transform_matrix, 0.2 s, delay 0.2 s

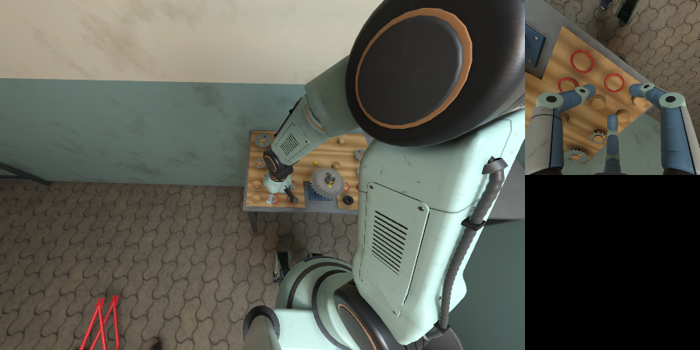R 296 173 867, 0 0 -100, -11 99 0, 56, tips 0 -36 146, 31 18 146, -31 18 146. Base. Camera 36 213 1508, 46 2 -89, 4 -100 0
matrix: -0.994 -0.108 0.000 0.296 -0.108 0.994 -0.002 0.173 0.001 -0.002 -1.000 0.867; gripper: 0.056; thumb: 0.000 -0.036 0.146; index: 0.031 0.018 0.146; middle: -0.031 0.018 0.146
base: 0.000 0.000 0.000

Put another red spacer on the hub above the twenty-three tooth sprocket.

matrix: -0.994 -0.108 0.003 0.296 -0.108 0.994 0.006 0.177 -0.003 0.006 -1.000 0.826; index: 0.032 0.018 0.146; middle: -0.031 0.019 0.147
